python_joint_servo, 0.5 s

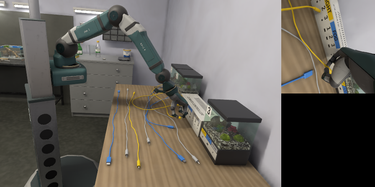R joints 50 53 89 1 -45, 474 -508 53, -23 -39 -89, 96 -26 -13, 1, tips 19 34 107, 19 54 109, 6 46 61. Torso joints 659. Base. Camera -175 -1076 491, 53 77 -35, 84 -54 8
arm.servo_j([0.867, 0.924, 1.554, 0.010, -0.784])
arm.gripper.move(0.001)
arm.move_thumb(0.019, 0.034, 0.107)
arm.move_index(0.019, 0.054, 0.109)
arm.move_middle(0.006, 0.046, 0.061)
torso.move(0.659)
base.move(0.000, 0.000, 0.000)

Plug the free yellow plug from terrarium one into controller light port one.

arm.servo_j([0.679, 0.864, 1.504, 0.345, -1.145])
arm.gripper.move(0.000)
arm.move_thumb(0.020, 0.056, 0.092)
arm.move_index(0.025, 0.030, 0.089)
arm.move_middle(0.006, 0.046, 0.062)
